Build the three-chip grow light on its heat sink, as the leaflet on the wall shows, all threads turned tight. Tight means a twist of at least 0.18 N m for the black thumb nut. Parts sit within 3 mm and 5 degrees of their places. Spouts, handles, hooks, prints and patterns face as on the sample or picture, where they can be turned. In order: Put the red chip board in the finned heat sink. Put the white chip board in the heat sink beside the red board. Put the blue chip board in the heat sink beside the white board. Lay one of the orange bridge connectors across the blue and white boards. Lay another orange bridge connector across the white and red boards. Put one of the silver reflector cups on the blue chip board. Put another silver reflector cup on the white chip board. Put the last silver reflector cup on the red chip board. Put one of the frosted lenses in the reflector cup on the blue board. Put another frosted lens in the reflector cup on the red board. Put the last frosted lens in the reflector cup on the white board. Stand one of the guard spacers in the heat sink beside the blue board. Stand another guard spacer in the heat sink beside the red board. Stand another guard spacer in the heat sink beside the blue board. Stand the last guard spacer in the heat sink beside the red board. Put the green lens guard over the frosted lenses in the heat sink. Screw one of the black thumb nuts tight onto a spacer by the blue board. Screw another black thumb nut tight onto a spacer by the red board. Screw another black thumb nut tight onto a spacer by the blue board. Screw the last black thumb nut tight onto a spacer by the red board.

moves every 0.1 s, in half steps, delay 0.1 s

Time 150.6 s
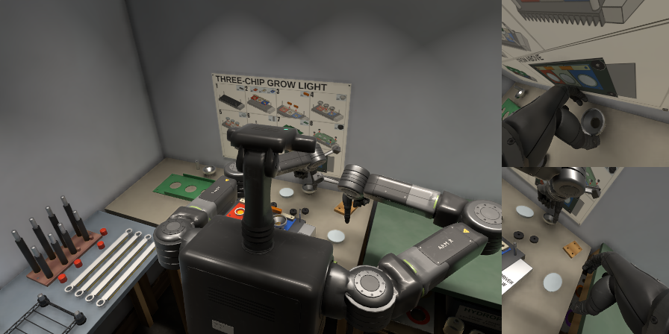C533 R570686464500600500541500591067t515506624i524587626m506587625r490540566l479539560e623641394 L548709540513599505536500407073t515498624i524409626m506409626r490460566l478461560e482655473

L496496499
L496498499
L496510499e503500499
L496524499t500497500i500501500m500503500
L496530499t500494500i500504500m500505500
L497530497
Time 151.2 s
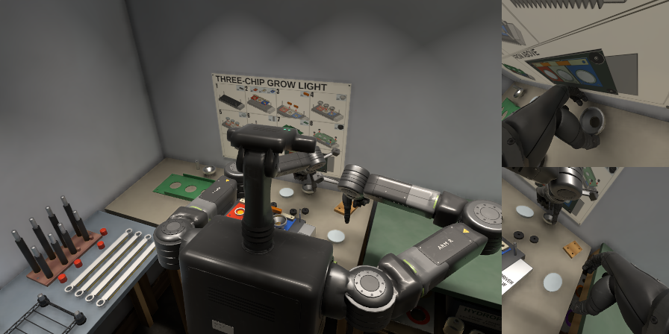C533 R570686464500600500541500591067t515506624i524587626m506587625r490540566l479539560e623641394 L547712541513599505536500407072t515496624i524408626m506411626r490460566l478461560e482655473

L495518496t500495500i500504500m500505500
Lt500495500i500504500m500505500
Lt500495500i500504500m500505500
Lt500495500i500505500m500505500
Lt500501500i500505500m500501499
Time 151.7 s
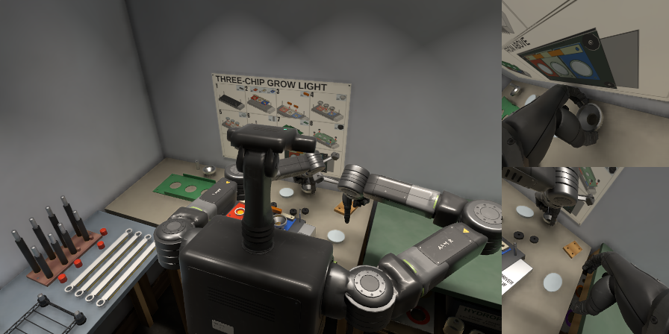C533 R570686464500600500541500591067t515506624i524587626m506587625r490540566l479539560e623641394 L547716540513599505536500407058t515489624i524415626m506418626r490460566l478461560e481658473

L498498499i500505500
Lt500498500i500500499m500502499
Lt500491500i500501500m500504500r500500499l501500499
L497488497t501486499i500502500m500506499r500500497l501500497
L494472493i499504500
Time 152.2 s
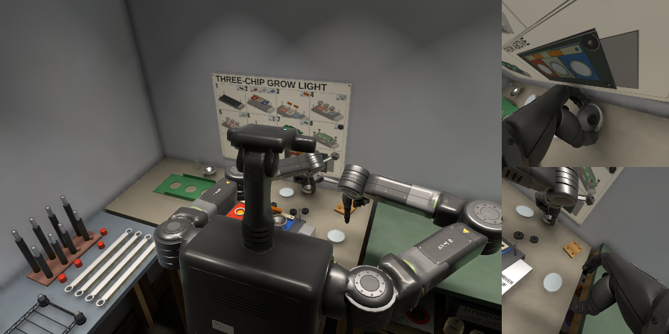C533 R570686464500600500541500591067t515506624i524587626m506587625r490540566l479539560e623641394 L547716540513599505536500407056t515489624i524417625m506419625r490460566l479461559e482658473

L479460482i499506500m500507499r500500497l501500497
L455458460m500508499r500500497l501499497
L432460441498500499500t500489499e396472534
L417460429t500488499r500500497l500500498e387472529
L411464423r500500497l500500498e391476520
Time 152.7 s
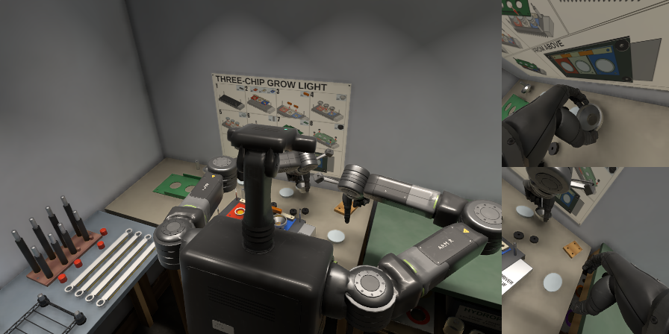C533 R569686464500600500541500591067t515506624i524587626m506587625r490540566l479539560e623641394 L538707532513599505536500407055t515488624i523418626m506419625r490460561l479460555e468653478

L412466421e396480511
L412468421e402482505
L412466421r500499498l500499499e409482499
L412466421e411484493
L412464419e417484489
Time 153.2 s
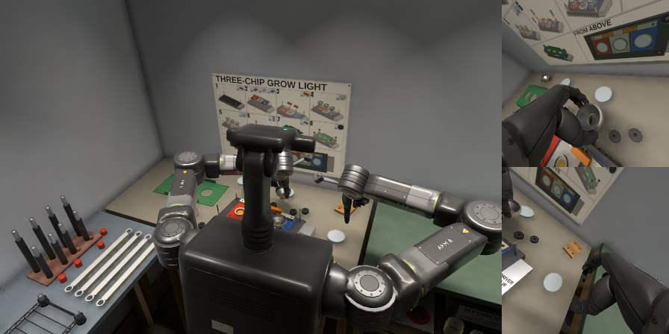C533 R569686464500600500541500591067t515506624i524587626m506587625r490540566l479539560e623641394 L516699513514599505536500407055t515489624i523418626m506419625r490460558l479460552e442648481

L411468418r499499499l500499499e416486484
L412470419e418488481
L422488429e427496480
L444528450r500498499e452516485
L470560472e475530493
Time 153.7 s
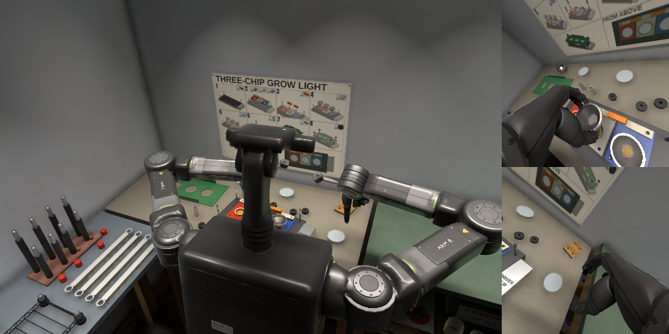C533 R569686464500600500541500591067t515506624i524587626m506587625r490540566l479539560e623641394 L496693494514599505536500407055t515489624i523418626m506419625r490459556l478459551e421644477

L490556488
L498532495
R501496498500498500500 L501512498
L499506497
L501502498
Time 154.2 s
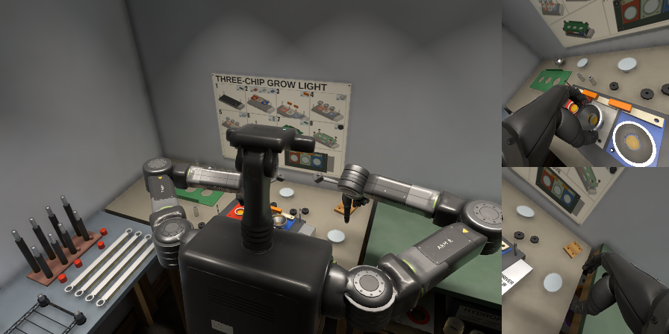C533 R569686465500600500541500591067t515506624i524587626m506587625r490540566l479539560e623641394 L493703492513599505536499407055t515489624i523418626m506419625r490457556l478459551e418650476

hold
L501500498
hold
hold
hold
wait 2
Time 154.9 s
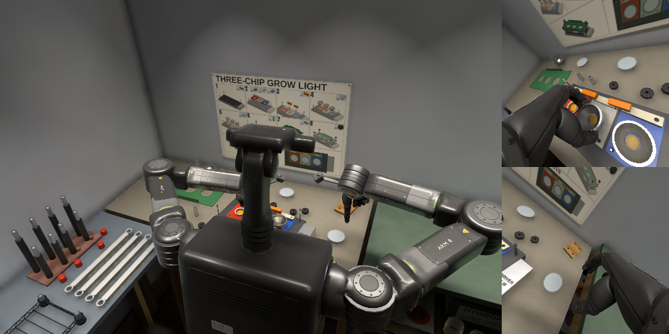C533 R569686465500600500540500591067t515506624i524587626m506587625r490540566l479539560e623641393 L493704492513599504536499407055t515489624i523418626m506419625r490457556l478459551e418650476

hold
L503496499t499488499i500505500
hold
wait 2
L501504498502500501500
L503510499
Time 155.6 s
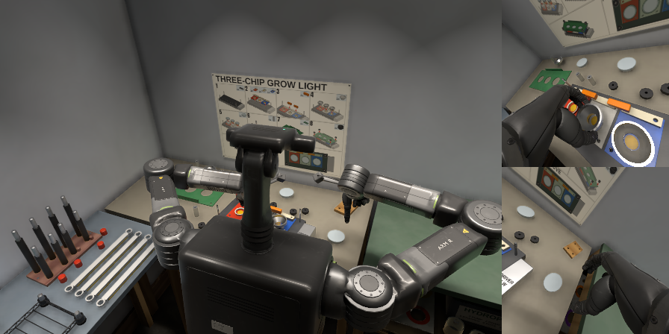C533 R569686465500600500540500591067t515506624i524587626m506587625r490540566l479539560e623641393 L494704492513599505536500407055t514488624i524418626m506419625r490457556l478459551e419650476

L503514499502500501500
L500514500
L499512497
L499510497
Lt503488499
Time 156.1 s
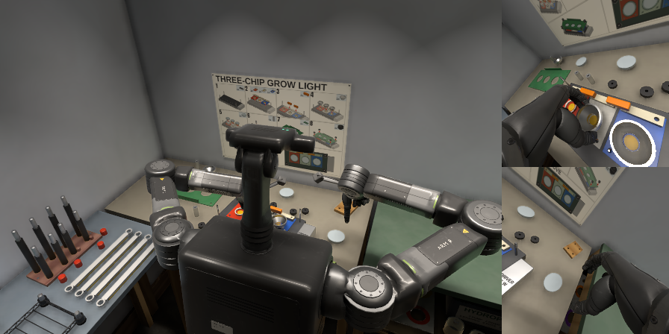C533 R569686464500600500540500591067t515506624i524587626m506587625r490540566l479539560e623641393 L494707492513599506536501407055t514488624i524418626m506419625r490457556l478459551e419652476

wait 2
Lt500494500i500502500m500504500
Lt499500500i500501500m500500501
L500500500t499501500i500499500m500499500
Lt499501500i500498500m500498500
Lt500502500i500497500m500498500
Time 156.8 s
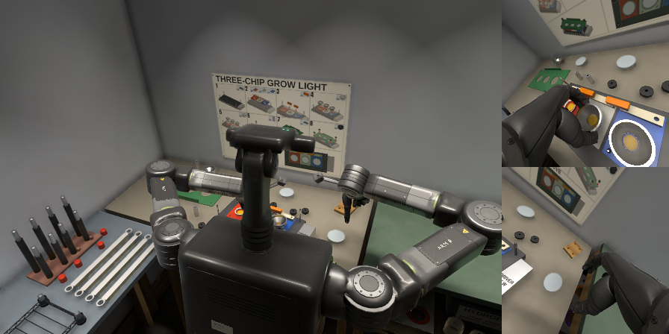C533 R569686465500600500540500591067t515506624i524587626m506587625r490540566l479539560e623641393 L494707492513599506536501407057t514490624i524418626m506418626r490457556l478459551e419652476

R499498497 L499498497t500502500i500497500m500497500
Lt500504500i500496500m500495500r500501504l500500502
Lt501503500l500501503
Lr500502507l501502506
hold
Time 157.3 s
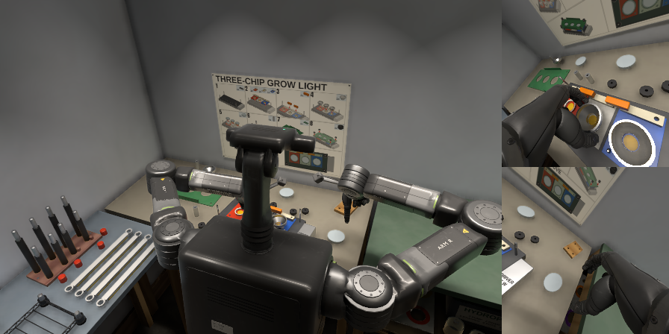C533 R569686464500600500540500591067t515506624i524587626m506587625r490540566l479539560e623641393 L494707492513599505536501407066t515494624i524413626m506413626r490458559l478459554e419652476

Lr500499503l500500503
L501496498r500500502l500500502
Lr500500502l500500502
L499494497
L498488499r500501501
L500472500r500501501
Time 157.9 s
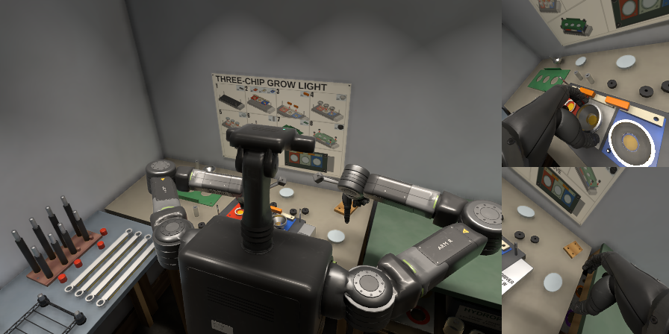C533 R569686464500600500540500591067t515506624i524587626m506587625r490540566l479539560e623641393 L494707492513599505536501407067t515494624i524413626m506412626r490459565l478461559e420652476

L503450503499508504500
L507426509497518509500e500454500
L510412514497528514500e501444498
L513410516496532516500e505446498
L512432513497528514500
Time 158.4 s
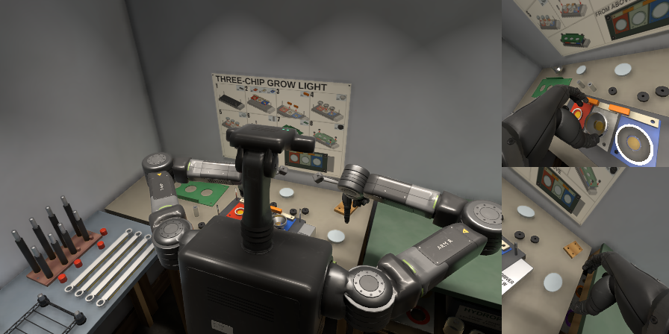C533 R569686464500600500540500591067t515506624i524587626m506587625r490540566l479539560e623641393 L495694494508600503526501403067t515494624i524413626m506412626r490460566l478461559e419644476

L507466511498520510500
L502494505498510506500
L499502502499504502500
hold
hold
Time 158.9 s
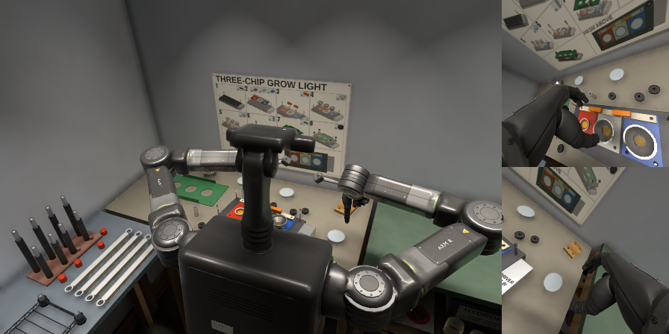C533 R569686465500600500540500591067t515506624i524587626m506587625r490540566l479539560e623641393 L497686497500600500511500401067t515494624i524413626m506412626r490460566l478461559e420639476

L501498498
B500501500
B500509500
B501524500
B501540500
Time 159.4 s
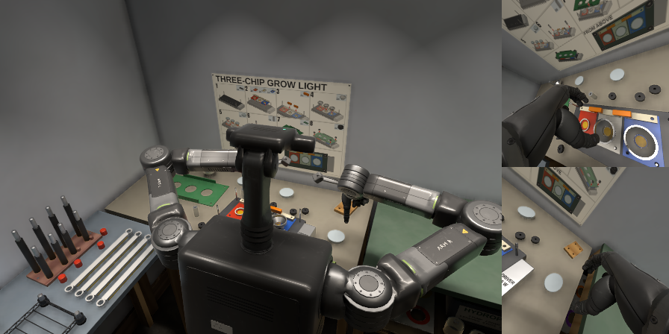C533 R568686465499600500540500591067t515506624i524587626m506587625r490540566l479539560e622641394 L496685497500600501511501401067t515494624i524413626m506412626r490460566l478461559e419639476

B501549500
B501548500
B501540500
B500524500
hold
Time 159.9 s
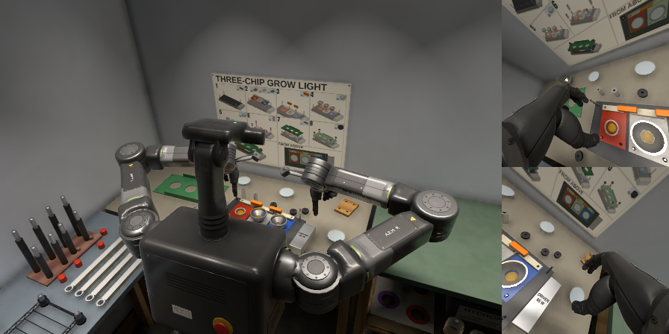C533 R545686475501600500540500592067t515506624i524587626m506587625r490540566l479539560e602641403 L472686507501600500511500401067t515494624i524413626m506412626r490460566l478461559e399639485

hold
hold
hold
hold
hold
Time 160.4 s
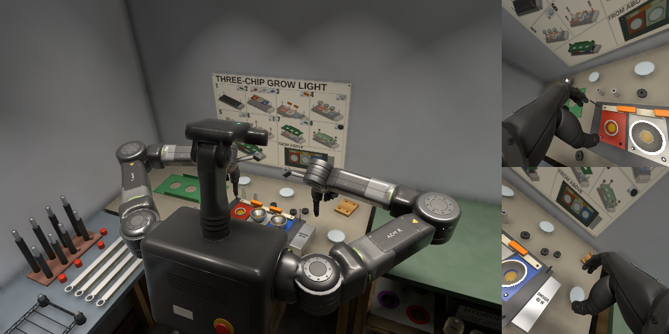C533 R547686474500600500540500591067t515506624i524587626m506587625r490540566l479539560e600641403 L474686507500600500511500401067t515494624i524413626m506412626r490460566l478461559e397639486

hold
hold
hold
hold
hold
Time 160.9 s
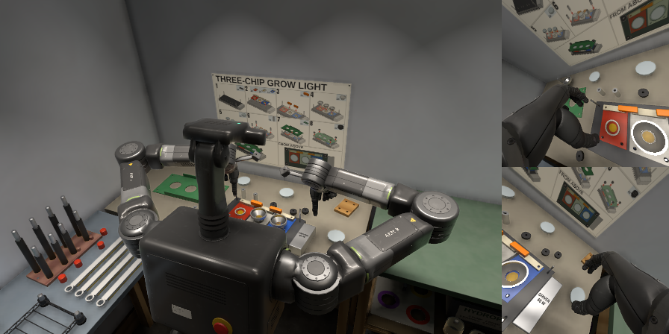C533 R546686475500600500540500591067t515506624i524587626m506587625r490540566l479539560e600641404 L473686507500600500511500401067t515494624i524413626m506412626r490460566l478461559e397639486

L491502512t500503500i499496500m500497500
L485506529
L473512556
L461516577
L454520592
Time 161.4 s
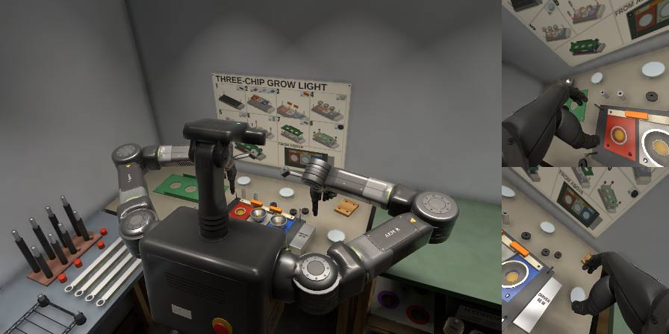C533 R546686475500600500540500591067t515506624i524587626m506587625r490540566l479539560e600641404 L470688515500600500511500401073t515497624i523409626m506410626r490460566l478461559e394641485

L452522595
L451522599e478508490
L454524598
L452522597
L454524596
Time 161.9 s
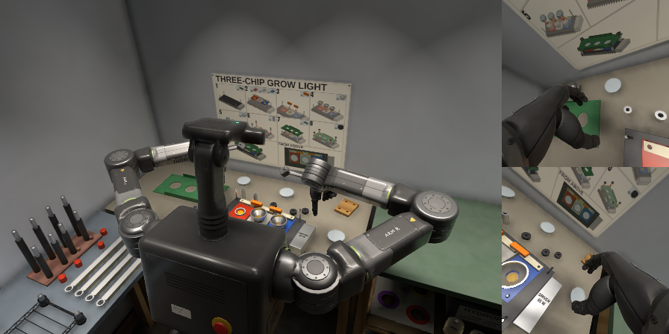C533 R546686475500600500540500591067t515506624i524587626m506587625r490540566l479539560e600641403 L458694539500600500511500401073t515497624i523409626m506409626r490460566l478461559e388644483

L453522600
L455520599
L454520596
L454522598
L456522597e544510518
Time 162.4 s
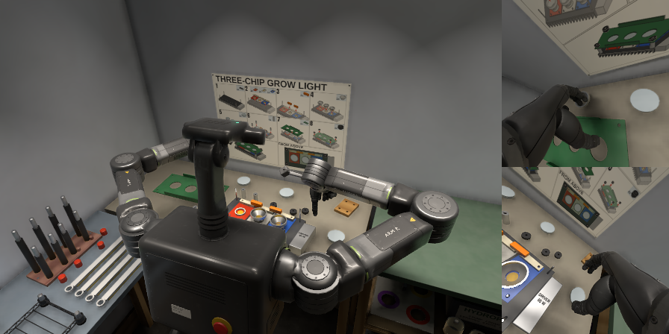C533 R546686475500600500540500591067t515506624i524587626m506587625r490540566l479539560e600641403 L446700564500600499511499401073t515497624i523409626m506409626r490460566l478461559e390648484

L457522595
L463520584
L470520570
L484518539
L495514513
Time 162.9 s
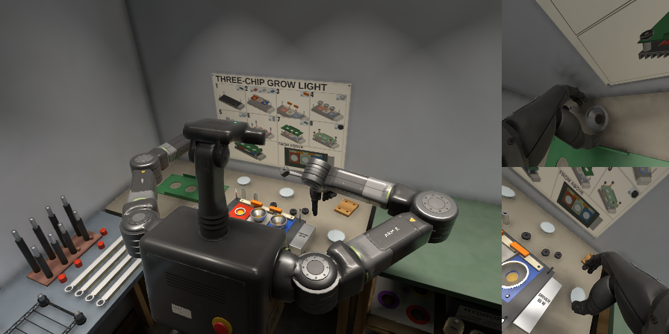C533 R546686475500600500540500591067t515506624i524587626m506587625r490540566l479539560e600641404 L436706585500600499511499401073t515497624i523409626m506409626r490460566l478461559e404652489

L503508499
L503504497
L503502499
hold
hold
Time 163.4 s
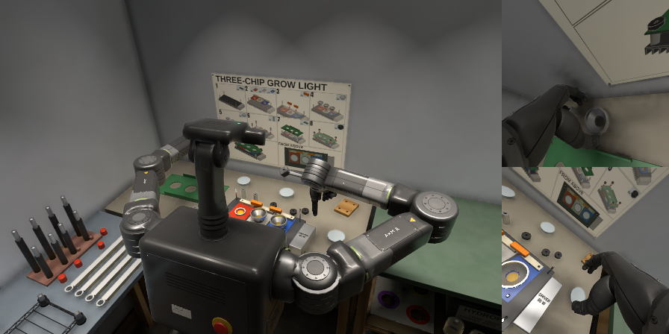C533 R546686475500600500540500591067t515506624i524587626m506587625r490540566l479539560e600641404 L436709586500600500511500401073t515497624i523409626m506409626r490460566l478461559e406654489

L501496496
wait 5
L501496496
hold
hold
hold
L504510495
L507524494t500497500i500501500m500503500
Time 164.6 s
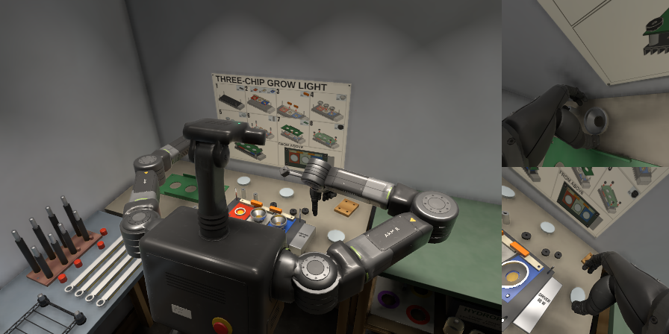C533 R546686475500600500540500591067t515506624i524587626m506587625r490540566l479539560e600641404 L436709586500600500511500401073t515497624i523409626m506409626r490460566l478461559e406654489

L507534494t500495500i500503500m500505500
L501530496t500495500
L501518498t500495500i500503500m500505500
Lt500495500i500503500m500505500
L501498496m500505500
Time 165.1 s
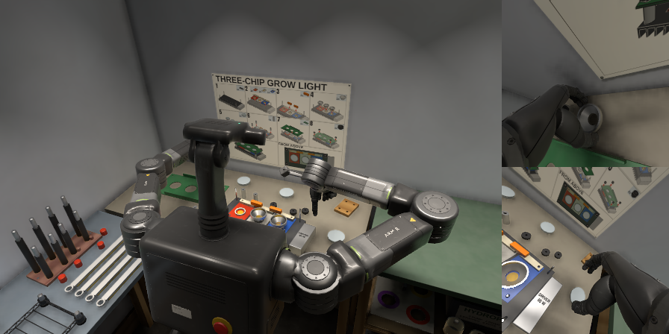C533 R546686475500600500540500591067t515506624i524587626m506587625r490540566l479539560e600641404 L437716586500600500511500401064t515492624i523412626m506415626r490460566l478461559e407657489

Lt500496500i501503500m500505500
L499496497499500502500t500501500i501503500m500500499
Li500503500
Li500504500
Li500504500
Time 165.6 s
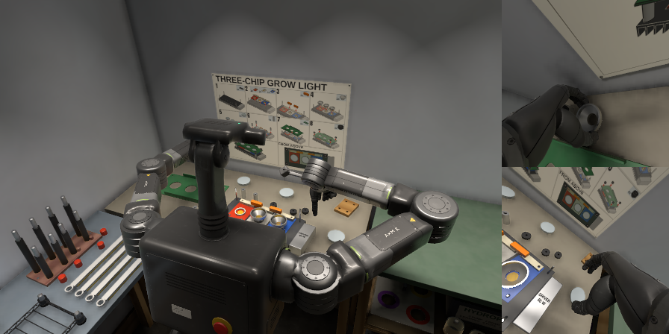C533 R546686475500600500540500591067t515506624i524587626m506587625r490540566l479539560e600641404 L437716586500600500511500401059t515491624i524416626m506417625r490460566l478461559e407657489

L499488496i500504499
L500472494t500499500i500500499
L511452476t500494500i500501500m500502500
L526440448t500489500i499503500m500504500r500500497l501500498e449464488
L538440418t501488499i499506500m500505500e436462483
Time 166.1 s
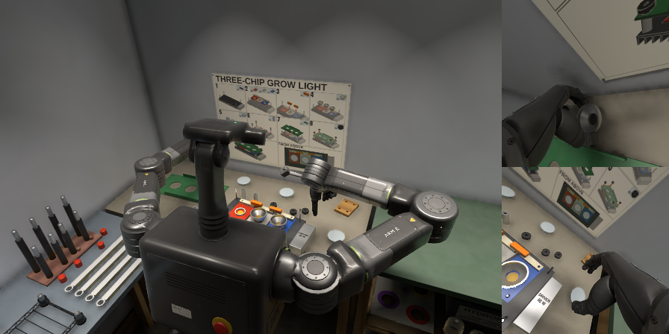C533 R546686475500600500540500591067t515506624i524587626m506587625r490540566l479539560e600641404 L438711584500600500511500401057t515491624i524418625m506418625r490460566l478461559e405655489

L546452402r500500497l501500497e441468481
L552462393t501489499i500508499m500507499r500500497
L555466390t500489499r500500497l501500498
L555466390r500500497l500500498
L555466390r500500497l500500498
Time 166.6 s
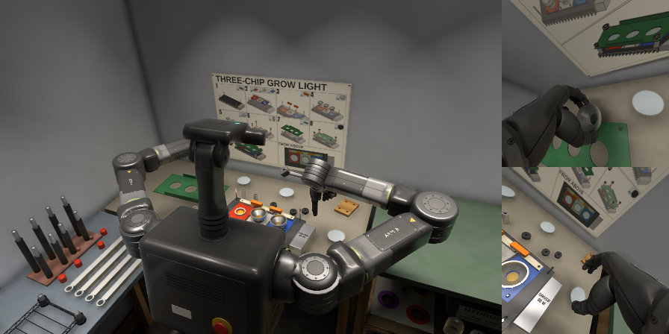C533 R546686475500600500540500591067t515506624i524587626m506587625r490540566l479539560e600641404 L449700561500600501511501401054t515489624i524419625m506419625r490460561l479461556e391648484

L552466391e493482495
L553466390i499506500r500499497l500499498e501478498
L552466391
L555468390
L555468390r499499499l500499499
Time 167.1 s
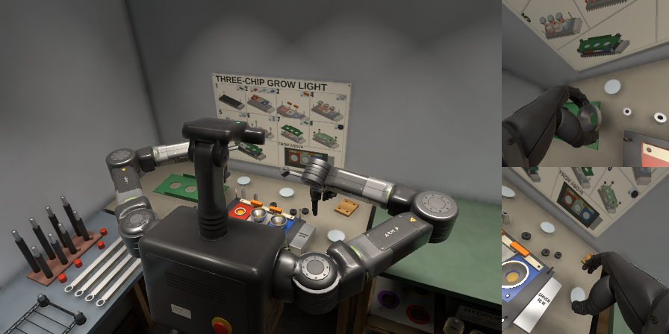C533 R546686475500600500540500591067t515506624i524587626m506587625r490540566l479539560e600641403 L462692535500600501511501401054t515489624i524419625m506419625r490460557l479460553e389643483

L555468390
L552480393e543482516
L550504399r500498499l500499499e549490518
L539540423e545510516
L522574457e527534512
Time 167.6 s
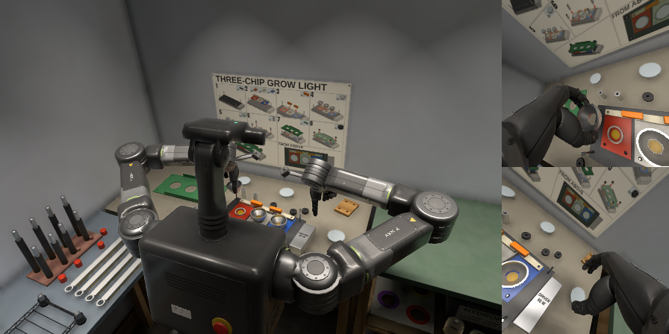C533 R546686475500600500540500591067t515506624i524587626m506587625r490540566l479539560e600641404 L474687509500600501511501401054t515489624i524419625m506419625r490458556l478458552e398640486

L505580485e511540506
L499560496e503530503
L499530497
L501514498
L501506498
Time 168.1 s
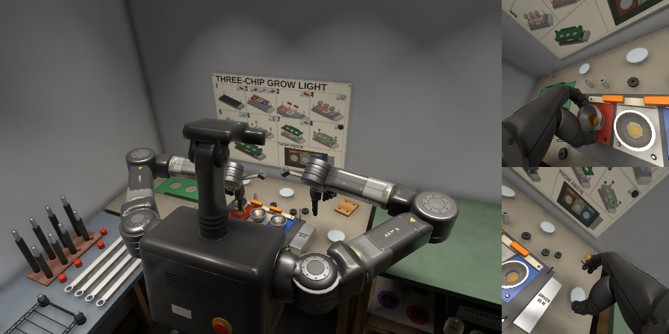C533 R546686475500600500540500591067t515506624i524587626m506587625r490540566l479539560e600641404 L477703504500600500511500401054t515489624i524420625m506419625r490457556l478458551e402647488

L500502500
L498500499
hold
hold
hold
